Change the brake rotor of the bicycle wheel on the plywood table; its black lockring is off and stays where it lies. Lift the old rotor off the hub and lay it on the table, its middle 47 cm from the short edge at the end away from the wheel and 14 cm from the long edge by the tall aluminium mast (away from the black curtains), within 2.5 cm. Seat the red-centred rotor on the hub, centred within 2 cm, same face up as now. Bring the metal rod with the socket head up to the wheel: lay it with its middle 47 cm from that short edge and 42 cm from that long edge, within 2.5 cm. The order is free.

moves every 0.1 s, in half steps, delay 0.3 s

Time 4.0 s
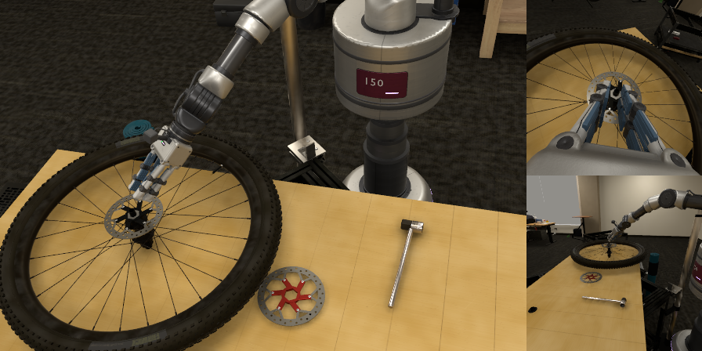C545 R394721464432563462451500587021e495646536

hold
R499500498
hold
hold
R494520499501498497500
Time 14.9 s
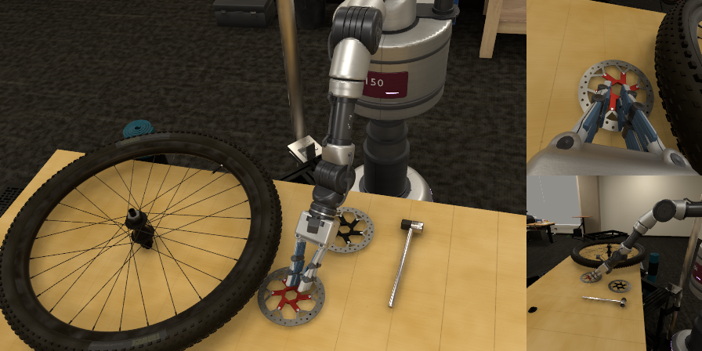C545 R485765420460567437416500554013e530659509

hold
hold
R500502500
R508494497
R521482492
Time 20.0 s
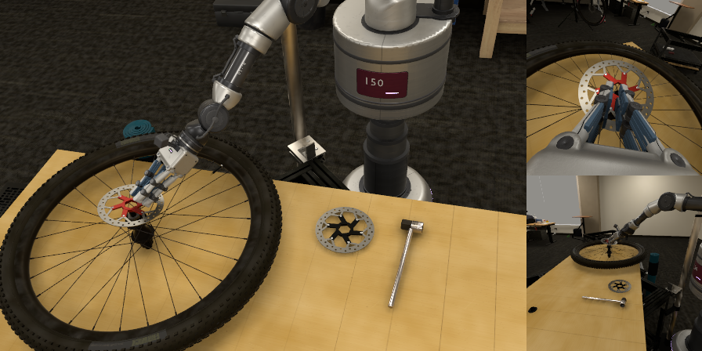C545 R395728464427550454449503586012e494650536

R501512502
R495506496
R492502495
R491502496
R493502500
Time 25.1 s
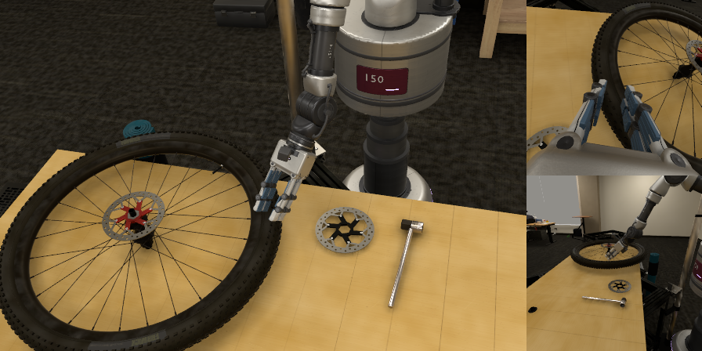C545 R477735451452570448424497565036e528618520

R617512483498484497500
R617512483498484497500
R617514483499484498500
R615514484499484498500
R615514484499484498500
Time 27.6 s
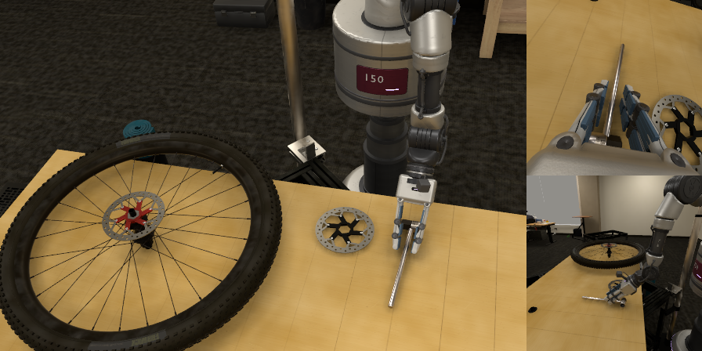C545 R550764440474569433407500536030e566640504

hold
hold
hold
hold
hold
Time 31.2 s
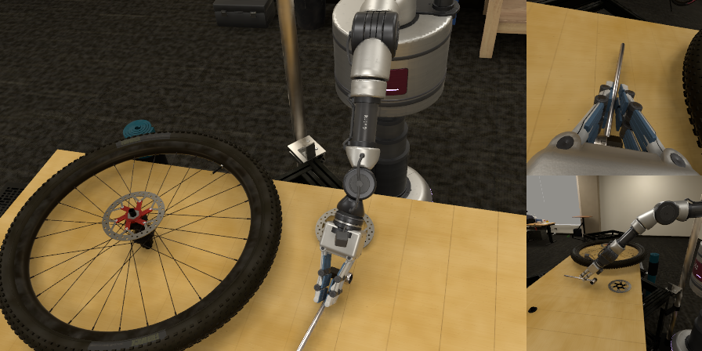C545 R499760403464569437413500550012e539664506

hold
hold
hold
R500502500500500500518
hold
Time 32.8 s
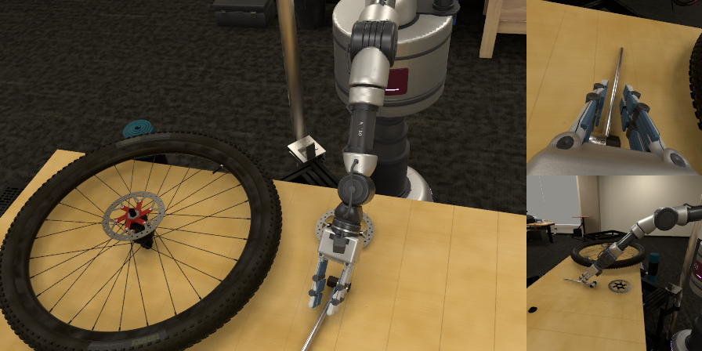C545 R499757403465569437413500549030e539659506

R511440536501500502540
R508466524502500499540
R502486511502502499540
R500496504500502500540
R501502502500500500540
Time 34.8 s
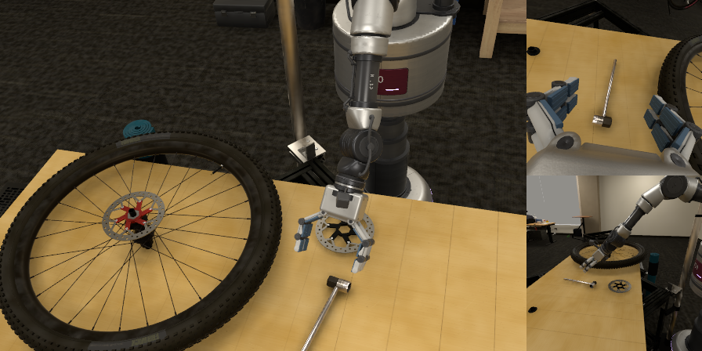C545 R502737412464569437413500549120e540634509

hold
hold
hold
hold
hold
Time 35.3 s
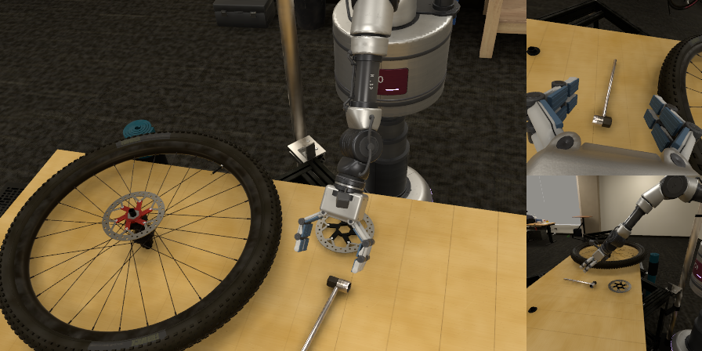C545 R502737412464569437413500549120e540634509

done
